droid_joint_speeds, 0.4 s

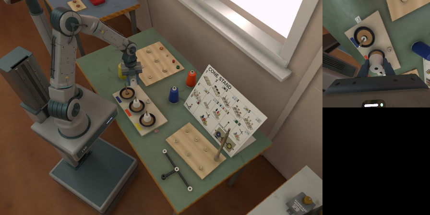R joints -105 25 -30 121 3 44 122, 165 379 167, 15 -16 -98, 73 68 0, 39. Torso joints 496. Base. Camera 787 -326 1236, -30 49 -82, 85 52 0

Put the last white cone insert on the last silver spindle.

[-0.18, -0.03, 0.16, 0.10, -0.04, -0.05, 0.36, 0.74, 0.001, 0.000, 0.000, 0.000]
